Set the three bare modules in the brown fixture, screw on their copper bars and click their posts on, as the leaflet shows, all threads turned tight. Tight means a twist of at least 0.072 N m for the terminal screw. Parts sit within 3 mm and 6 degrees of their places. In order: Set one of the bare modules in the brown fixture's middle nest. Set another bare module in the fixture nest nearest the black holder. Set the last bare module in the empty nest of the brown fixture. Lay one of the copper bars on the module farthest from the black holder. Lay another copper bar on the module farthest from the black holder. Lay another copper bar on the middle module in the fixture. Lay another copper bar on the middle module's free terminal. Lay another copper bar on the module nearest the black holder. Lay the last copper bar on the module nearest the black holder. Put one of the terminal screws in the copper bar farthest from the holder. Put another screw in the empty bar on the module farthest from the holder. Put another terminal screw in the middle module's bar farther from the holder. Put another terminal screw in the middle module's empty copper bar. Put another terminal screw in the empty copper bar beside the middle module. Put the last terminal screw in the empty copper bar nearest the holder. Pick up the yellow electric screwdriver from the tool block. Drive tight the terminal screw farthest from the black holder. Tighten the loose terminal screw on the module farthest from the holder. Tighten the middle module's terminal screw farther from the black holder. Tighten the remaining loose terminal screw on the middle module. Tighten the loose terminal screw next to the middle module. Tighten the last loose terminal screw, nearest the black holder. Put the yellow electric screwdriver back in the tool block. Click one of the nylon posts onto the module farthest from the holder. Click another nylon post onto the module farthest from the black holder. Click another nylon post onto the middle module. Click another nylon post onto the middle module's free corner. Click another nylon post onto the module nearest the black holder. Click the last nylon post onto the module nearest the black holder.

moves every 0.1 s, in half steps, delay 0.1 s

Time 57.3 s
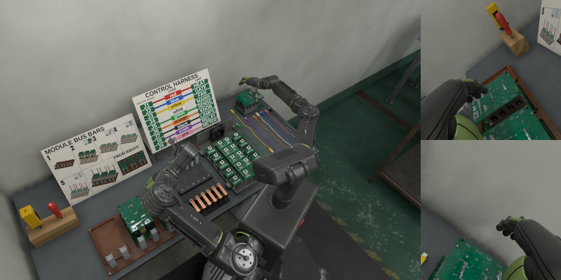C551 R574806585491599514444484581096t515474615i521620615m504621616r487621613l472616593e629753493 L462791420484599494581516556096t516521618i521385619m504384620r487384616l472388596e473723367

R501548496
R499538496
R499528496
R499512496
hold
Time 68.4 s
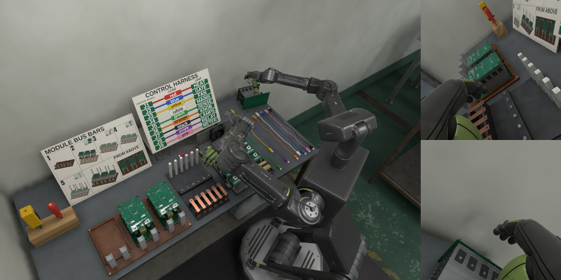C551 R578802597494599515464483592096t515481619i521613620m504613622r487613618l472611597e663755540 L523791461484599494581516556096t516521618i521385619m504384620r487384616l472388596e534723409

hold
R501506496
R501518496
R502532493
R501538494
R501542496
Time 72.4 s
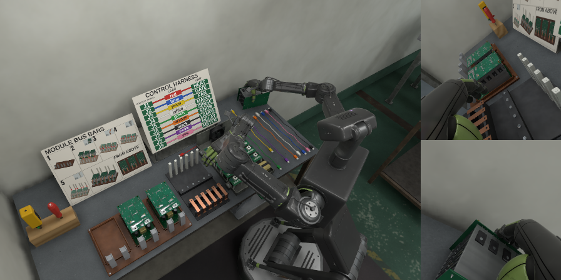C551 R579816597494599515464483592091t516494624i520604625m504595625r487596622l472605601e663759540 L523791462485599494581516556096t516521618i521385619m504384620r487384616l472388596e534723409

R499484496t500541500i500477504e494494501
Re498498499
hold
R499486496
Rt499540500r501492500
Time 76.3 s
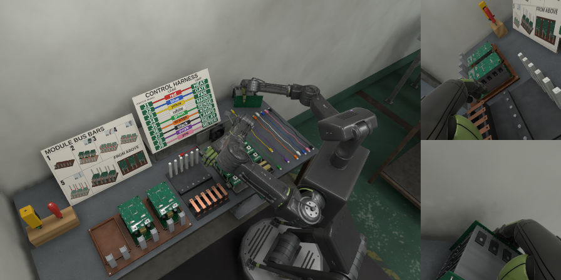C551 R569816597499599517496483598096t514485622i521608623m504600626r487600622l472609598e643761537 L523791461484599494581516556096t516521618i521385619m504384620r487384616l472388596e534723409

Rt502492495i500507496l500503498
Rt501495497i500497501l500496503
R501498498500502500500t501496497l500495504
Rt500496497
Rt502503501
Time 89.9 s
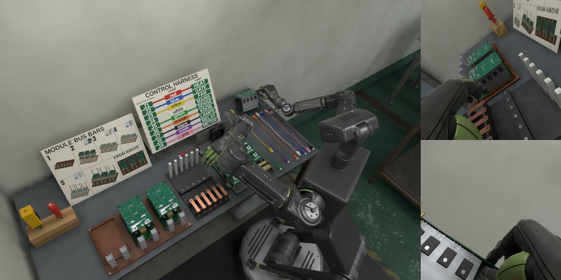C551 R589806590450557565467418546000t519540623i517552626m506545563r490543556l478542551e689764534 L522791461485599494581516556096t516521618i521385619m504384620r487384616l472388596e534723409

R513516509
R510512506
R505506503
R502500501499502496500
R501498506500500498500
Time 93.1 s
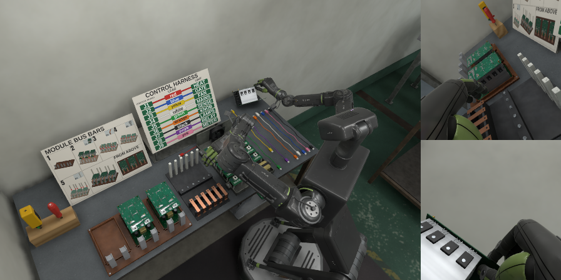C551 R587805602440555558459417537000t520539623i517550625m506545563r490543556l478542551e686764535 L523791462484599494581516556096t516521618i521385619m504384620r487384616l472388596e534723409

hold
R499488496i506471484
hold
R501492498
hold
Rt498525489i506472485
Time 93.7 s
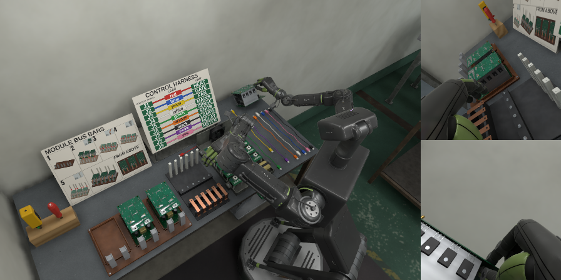C551 R586804602440554558460416537000t519538623i517549625m506545563r490543556l478542551e686764535 L523791461485599494581516556096t516521618i521385619m504384620r487384616l472388596e534722409

R506496492502502501500t497523490i505475487
R509500486t497521491i505477488
R512504481503502503500t497520491i504478489
R513506478503502505500t497520492i504479490
R513506478505502505500t497519493i504480491
R511506479505502503500
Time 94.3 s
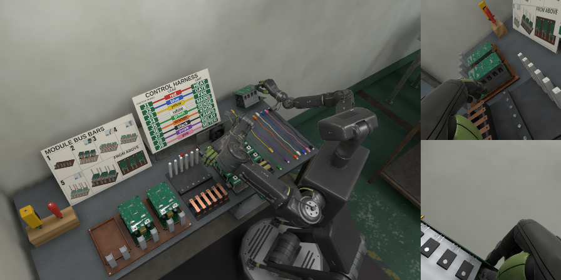C551 R589805599439551561463414535000t518537623i517549625m506545563r490543556l478542551e688765534 L523791461484599494581516556096t516521618i521385619m504384620r487384616l472388596e534722409

R511506479505502503500i504481491
R511508479505502503500t497519492i503482492
R512512481503502503500i503483492
R510512481503502503500
R510512483505502503500i503483492
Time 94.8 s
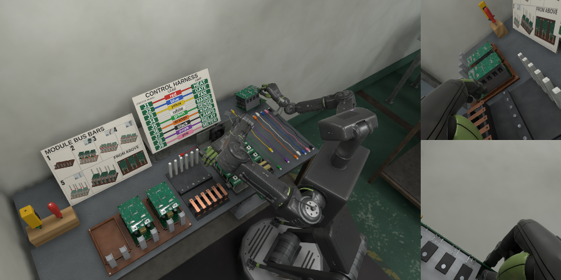C551 R593808595439546564467411532000t518536624i518548625m506545563r490543556l478542551e690765533 L523791461484599494581516556096t516521618i521385619m504384620r487384616l472388596e534723409

R506510484505502503500
R505508486503502503500
R505508488
R504508491502500501500t499520493i503484493
R504510491
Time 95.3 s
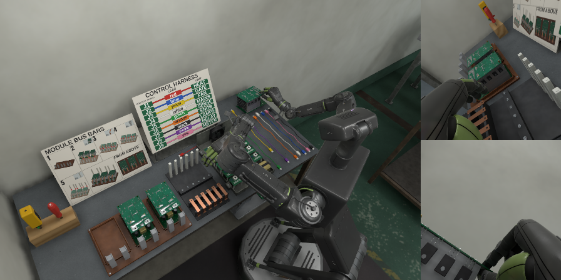C551 R595810592439542567470409530000t517535624i517549625m506545563r490543556l478542551e690767533 L523791461484599494581516556096t516521618i521385619m504384620r487384616l472388596e534723409

R504510491500502502500
R504512491500502502500t499521492
R504510493
R504510493502500500500
R502510493
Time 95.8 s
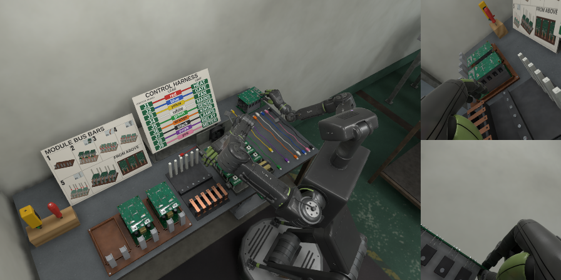C551 R597812590438539568473408529000t517535624i517549625m506545563r490543556l478542551e689769533 L523791461484599494581516556096t516521618i521385619m504384620r487384616l472388596e534723409

R503508495500502500500
hold
hold
R500506498t500515495i503487495
Rt500505498i501496498
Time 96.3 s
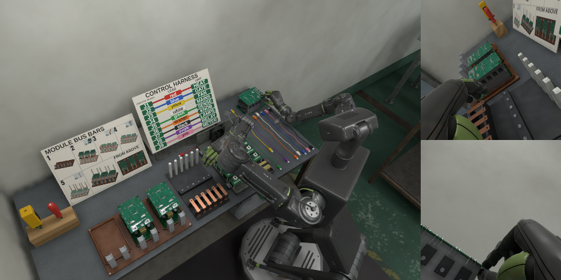C551 R597813590438538569474407528000t517536624i517550625m506545563r490543556l478542551e689769533 L523791461485599494581516556096t516521618i521385619m504384620r487384616l472388596e534723409

Rt500499500i499501500
Rt498497500i496502500
Rt499495500i499504500
Rt498490500i497513499m500499505r500498503l501498502
Rt498495500i497514498m500498507r500499503l500499503
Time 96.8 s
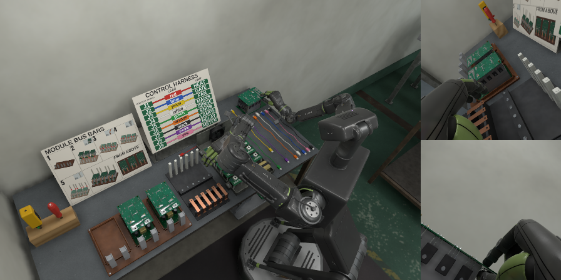C551 R597814590439538569474408528003t517532624i517555626m506545563r490543556l478542551e689769533 L523791461485599494581516556096t516521618i521385619m504384620r487384616l472388596e534723409

Rt498499500i497513498m500499504r500498507l501498505
Ri499503500m500498504l500499503
Ri500498501m500499504r500500504l501498503
Rr500500502l500499503
Rr500500502
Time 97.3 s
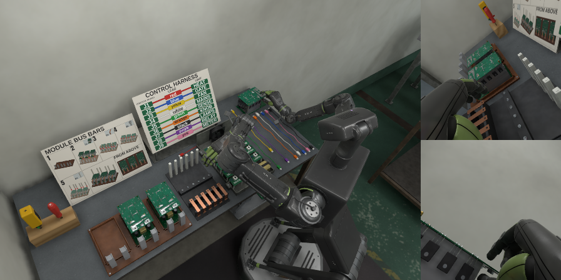C551 R597814590439539569473408528009t515530624i515566625m506542571r490541563l479539556e689769533 L523791461484599494581516556096t516521618i521385619m504384620r487384616l472388596e534723409

Ri500498500m500501502
Rr500500502l500500502
R503496495
R506494490m500501501
R509492487
R510492483
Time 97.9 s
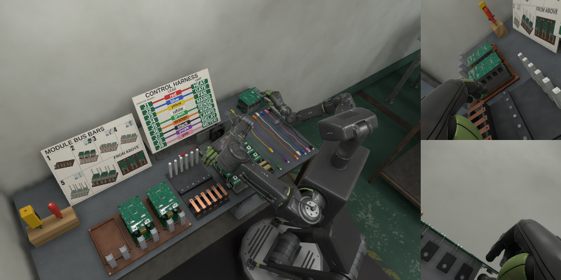C551 R598814589439539569473408528009t515530624i515564625m507543573r490541566l478539560e689769533 L523791461484599494581516556096t516521618i521385619m504384620r487384616l472388596e534723409

R517492475
R522492470
R525484467497498497500
R525470465494498493500
R523448466489500488500
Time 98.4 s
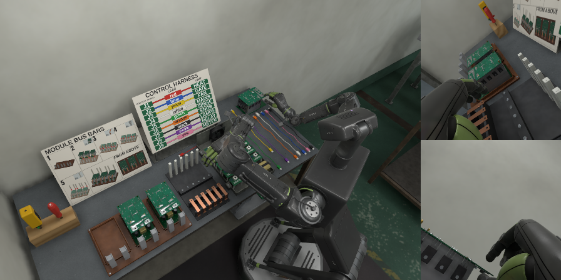C551 R603811582439541568471409530009t515530624i515564625m507543574r490541566l478539560e697762531 L523791461485599494581516556096t516521618i521385619m504384620r487384616l472388596e534723409

R519430467482500484500t500498500i500502500
R511426460478498478500
R499434451477494475500
R483448446477490475500
R473460447479488474500 Lt499502500i500499499m500499500r501499499l500498499
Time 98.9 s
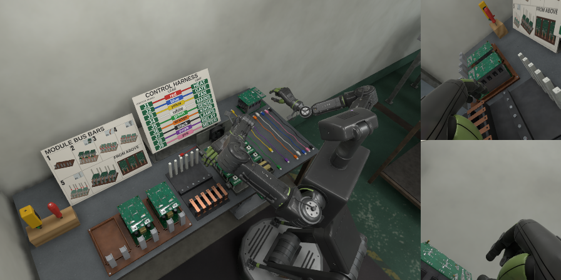C551 R607797573447561559457421543012t515528624i515565625m507543574r490541566l478539560e708748525 L523791461484599494581516556096t516521618i521385619m504384620r487384616l472388596e534723409

R469468446479488474500 L495496497500504500500
R466470444479488474500 L488494495500510500500
R464470443479488474500 L479490491500514500500r500499500
R464470443479486472500 L471486489500518500500
R464472445479486472500 L469484489498522500500
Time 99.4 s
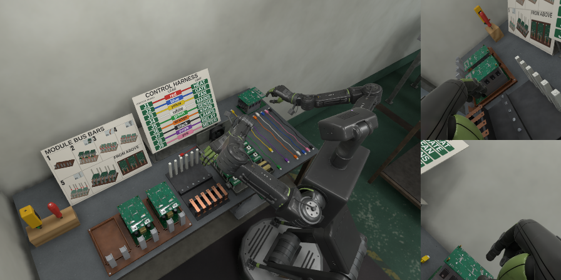C551 R598788557460584538433445551012t515528624i515566625m507543574r490541566l478539560e708746525 L519790460484599495585517549096t515523618i521384618m504384620r488383615l472387596e532721405

R464472443479486474500 L469484491498522499500
R464474443479488472500 L469486491500522498500
R466474442479488472500e427542540 L469486491500520500500
R464474443477486473500 L469484491498520500500
R464474445479486472500 L471484490498522500500
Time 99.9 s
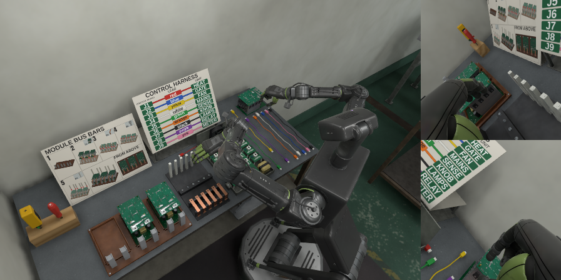C551 R588782542480596517417474549012t515528624i515566625m507543574r490541566l478539560e691756534 L511786459484599496594517531096t515523618i521384618m504384620r488383616l472387596e529719396

R467476446479488474500 L471486489500522500500
R470478454484490477500 L471486489500520500500
R480482466488492484500 L477488491500516500500
R488488476494494491500 L486490493500512500500
R497494488497498497500 L495494495
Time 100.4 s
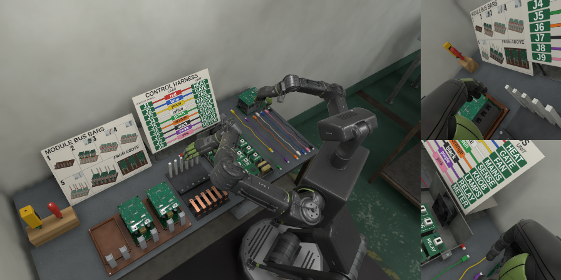C551 R581777530499600501410498543012t515528624i515566625m507543574r490541566l478539560e672759539 L503783457484599498598516513096t515523618i521384618m504384620r488383616l472387596e527718388

hold
hold
R500498498
hold
hold
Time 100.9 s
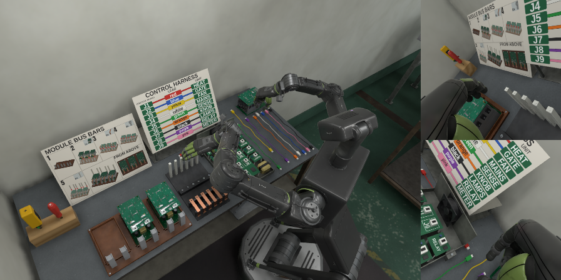C551 R581777529500600500409500542012t515528624i515566625m507543574r490541566l478539560e671759539 L503783457484599498598517512096t515523618i521384618m504384620r488383616l472387596e527718387

hold
R500498498 L501500498
hold
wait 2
B500500497
B500498490
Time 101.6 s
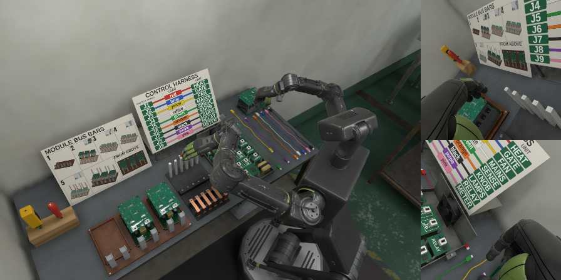C551 R581777529500600500409499542012t515528624i515566625m507543574r490541566l478539560e671759539 L503783457484599498598516512096t515523618i521384618m504384620r488383616l472387596e527718387

B500496479
B499495468
B499494457
B499492448
B499490440
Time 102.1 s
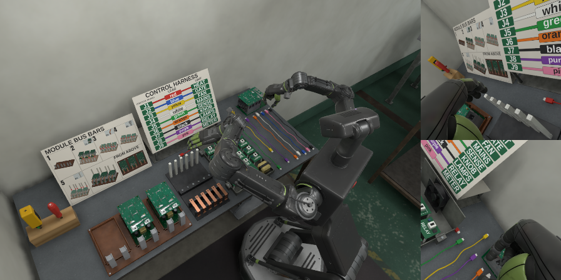C551 R596777536500600500415500552012t515528624i515566625m507543574r490541566l478539560e684759537 L510783473484599500599516501096t515523618i521384618m504384620r488383616l472387596e527718399

B498489434
B498488428
B498488424
B498488421
R499498496 B498488421
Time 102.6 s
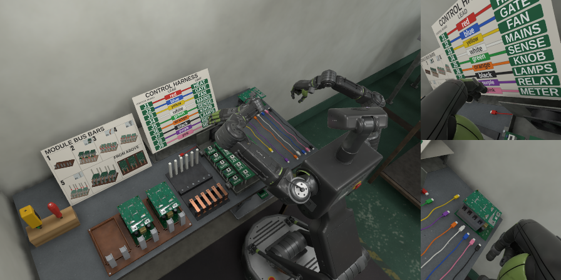C551 R636777547500600500432499573012t515528624i515566625m507543574r490541566l478539560e719759525 L536783509484599504595516475096t515523618i521384618m504384620r488383616l472387596e532718432

B498487421
B498488424
B499489430
B499490435
B499490442
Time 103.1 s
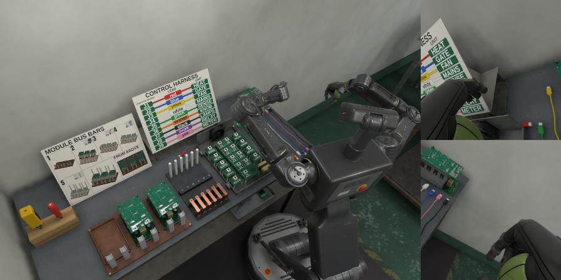C551 R679777547500600500455499589012t515528624i515566625m507543574r490541566l478539560e753759502 L573783538486599508585517449096t515523618i521384618m504384620r488383616l472387596e547718465

B499492451
B499494460
B499495470
B500497482
B500499493
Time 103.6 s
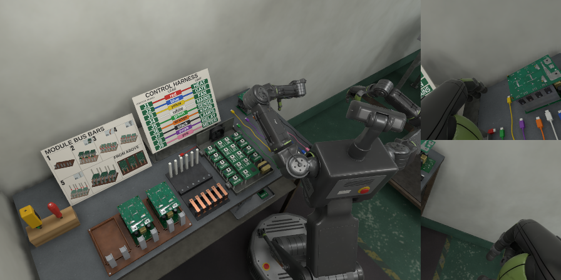C551 R703777541500600501469499595012t515528624i515566625m507543574r490541566l478539560e771759482 L597783549487599511575517436096t515523618i521384618m504384620r488383616l472387596e562718484

hold
hold
hold
hold
hold
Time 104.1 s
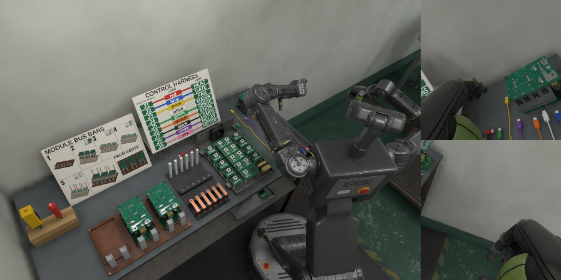C551 R703777541500600501470499595012t515528624i515566625m507543574r490541566l478539560e771759482 L596783549488599511575516436096t515523618i521384618m504384620r488383616l472387596e562718484

hold
L498498499
Le504494499
hold
L498498499t500502498i500495497m500496496r500496497l499496496
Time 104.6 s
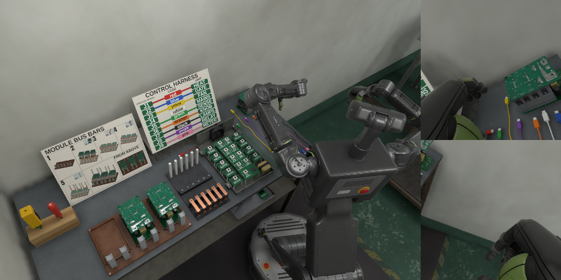C551 R703777541500600500470500595012t515528624i515566625m507543574r490541566l478539560e771759482 L597783549487599511575517436096t515523618i521384618m504384620r488383616l472387596e562717484

L494502508500502500500t500504497
L489508521500504500500t498504497m500496497
L482518545500506500500t500502498l499496497
L475526566500510500500
L470532579502512500500
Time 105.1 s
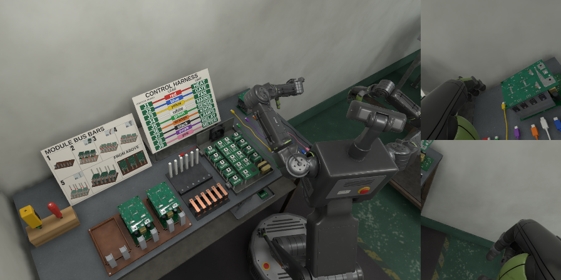C551 R703777541500600501470499595012t515528624i515566625m507543574r490541566l478539560e771759482 L594786557488599511573516433096t514527615i521379615m504379616r488379613l472384593e563720485

L467534586502514500500l500499499
L466536590502516500500e516544523
L464534591502514500500e524544525
L467532584502514500500e529548526
L473528574502512500500e532546523
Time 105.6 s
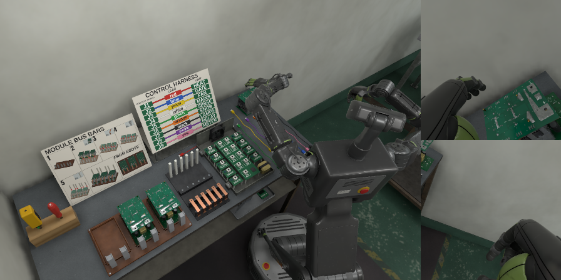C551 R703777541500600501470499595012t515528624i515566625m507543574r490541566l478539560e771759482 L584797583489599512563516424096t515526614i521379615m504379616r488379613l471382592e568734493

L480520552504508499500
L487510532504506499500
L493504514
hold
hold
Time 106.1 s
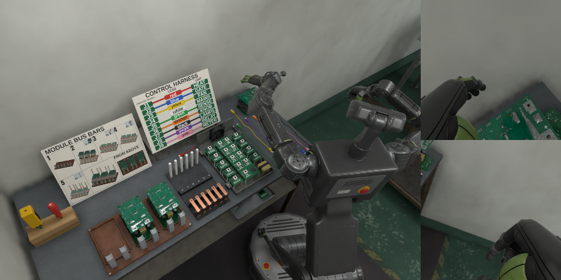C551 R703777541500600501470499595012t515528624i515566625m507543574r490541566l478539560e771759481 L581800591490599513559516421096t515526614i521379615m504379616r488379613l471382592e572739495

hold
L497508495
L496520493
L496536491500498500500
L496548491
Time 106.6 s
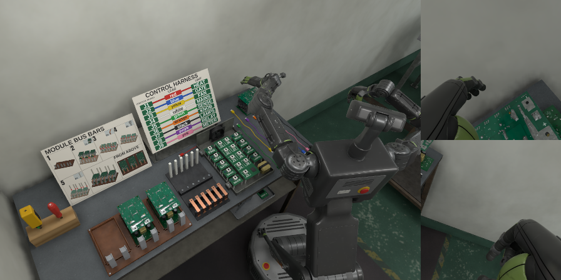C551 R703777541500600500470499595012t515528624i515566625m507543574r490541566l478539560e771759481 L581804591490599513559517421096t515526614i521379615m504379616r488379613l471382592e571740495

L499552494
L499550496
L500540498
L499526496
L499512496
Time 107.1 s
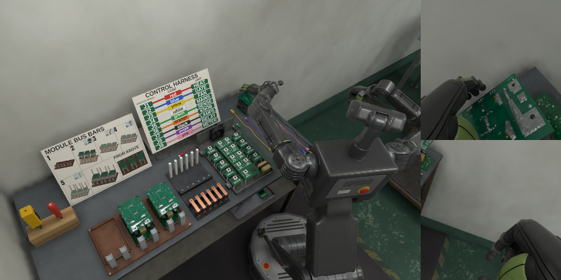C551 R703777541500600500470499595012t515528624i515566625m507543574r490541566l478539560e771759481 L581817590490599513560516421096t515526614i521379615m504379616r488379613l471382592e572748496

hold
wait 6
L499496496
L501496494t500498502i500507504m500505503r500506504l500504504
Lt500495503
L499498496i500506504m500505504l500505504
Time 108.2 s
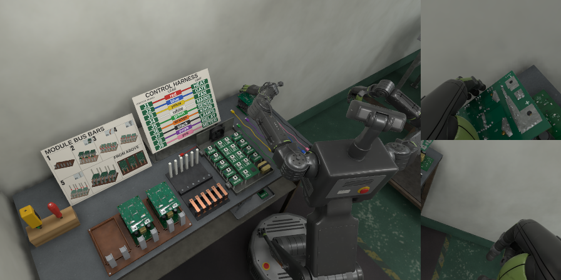C551 R703777541500600500470499595012t515528624i515566625m507543574r490541566l478539560e771759481 L581817590490599513560517421096t515526615i521380616m504380617r488379613l471383592e572748496

Li500504503m500504503r500505503l500505504
Li500504503m500504503r500505503l500505504
Lt500499501i500501500m500505503r500505503l500505504
Lt500498502m500505503r500505503l500504503
Lt500497503m500505503r500505503l501507505
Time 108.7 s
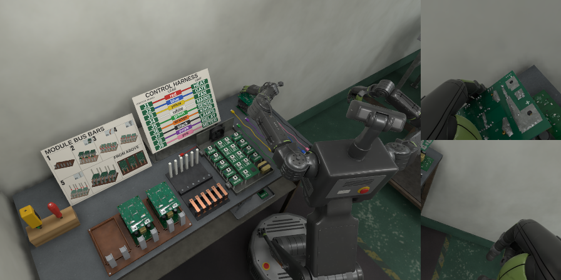C551 R703777541500600500470499595012t515528624i515566625m507543574r490541566l478539560e771759481 L581817590490599513560517422096t515521618i521386620m504388622r488389619l472392600e572748496

Lt500496502m500505502r500501501
Lt500493504i500499500m500506502r500500499
Lt500493503m500506501r500500499
Lm499500500
Lt501491503i499504502m500502501l499500500
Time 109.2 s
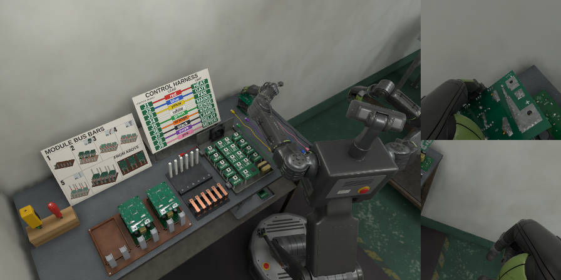C551 R703777541500600500470499595012t515528624i515566625m507543574r490541566l478539560e771759481 L581817590490599513560517421096t515515622i521385619m504393625r488390620l472397603e572748496

Lt501474505i499513504m500509501r500503501
Lt501458504i499521506m501515502r500505502
Lt501454502i500524506m500518502r500507502l501501501
Lm500519501r500509502l501500500
Lr500509503
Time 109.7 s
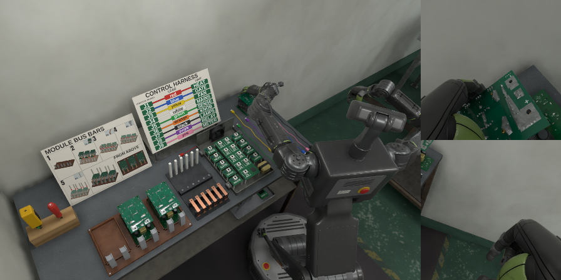C551 R703777541500600501470499595012t515528624i515566625m507543574r490541566l478539560e771759481 L582817589490599513559517421096t515505625i521388620m504392625r487389619l472397603e572748496

Lt501461500i499523506m501519501
Lr501508502l499499499
Lr501510503
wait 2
L498496499t499461500i500524505
L498492499
L500486498e504492501
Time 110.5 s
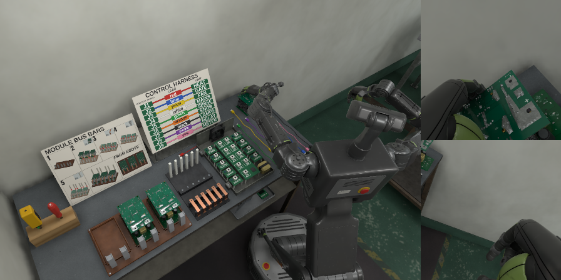C551 R703777541500600500470499595012t515528624i515566625m507543574r490541566l478539560e771759482 L581817589490599514559517421096t516505624i521388620m504393625r487391620l472398604e572748496

L499480496t498461500m501519501e502488501
L499478496e502486500
L497478497t497462500i500521505m501518501l500498499e503494503
L499482496
L499484496
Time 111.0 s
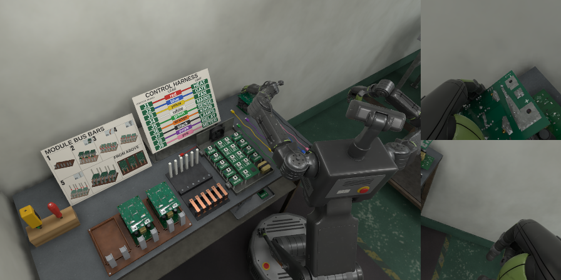C551 R703777541500600501470499595012t515528624i515566625m507543574r490541566l478539560e771759481 L581815590490599513560516421096t516506624i521390620m504394626r488391620l472399604e572746496

hold
hold
L501480496
L502464493t496462501r501510503
L504442491
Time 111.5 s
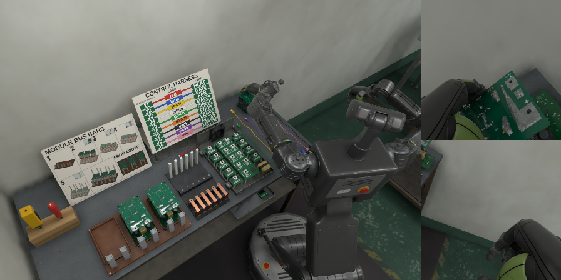C551 R703777541500600500470500595012t515528624i515566625m507543574r490541566l478539560e771759481 L581813589490599513560516422096t515506624i521390620m504394626r488391620l472397603e571745496

L505430486
L511422485500508500500e489456490
L518426481500516500500e485456487
L524436478500524502500e477464483
L527448477500530502500e475470481
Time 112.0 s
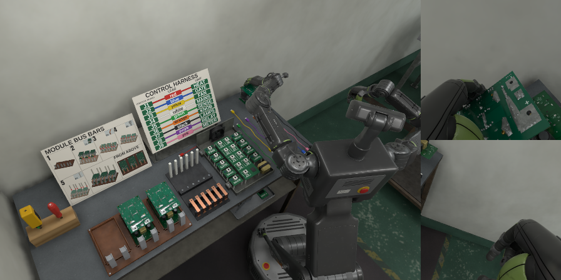C551 R703777541500600500470500595012t515528624i515566625m507543574r490541566l478539560e771759481 L584797587491599514555516418096t514507624i521390621m504394626r488391621l472397603e567735493

L528460479500534500500e475476481
L528468479500534498500
L528474479500534500500
L528472481500534500500
L526474481500534500500
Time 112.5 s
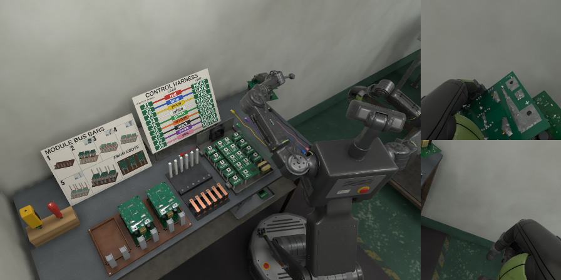C551 R703777541500600500470500595012t515528624i515566625m507543574r490541566l478539560e771759481 L593788582496599516525517405096t514507624i521390621m504394626r488391621l472397603e558729486

L526474479500534500500
L528474479500534500500
L528474481500534500500t499462501i501520505r500511503e489494490
L528474481500532500500e492494492
L526474479500532500500e490500492
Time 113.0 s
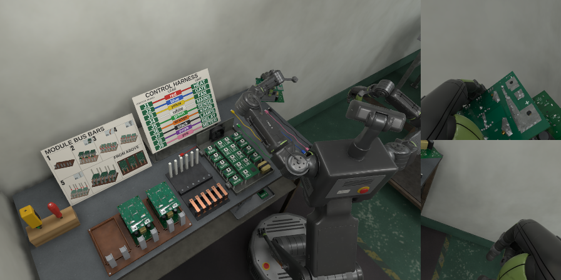C551 R703777541500600500470500595012t515528624i515566625m507543574r490541566l478539560e771759481 L600783578500599516497516401096t514507624i521390621m504394626r488391621l472397603e554728483

L528474481500534500500e490504494
L528476481500534498500e493506498
L526476481501534498500e493506498
L526474481502534500500
L528472481500534500500
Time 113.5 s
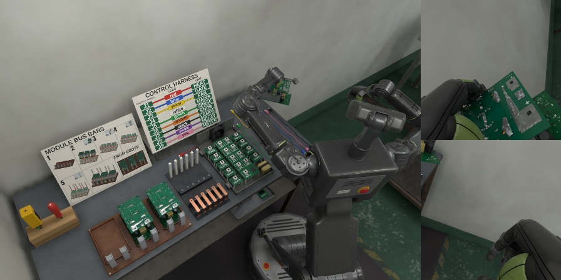C551 R703777541500600500470500595012t515528624i515566625m507543574r490541566l478539560e771759481 L608779573506599515466516407096t514507624i522390621m504394626r488392621l472397603e552729482

L528474479500534500500
L526476479500534500500
L526474481500534500500
L528474481502534500500
L528476481502532500500
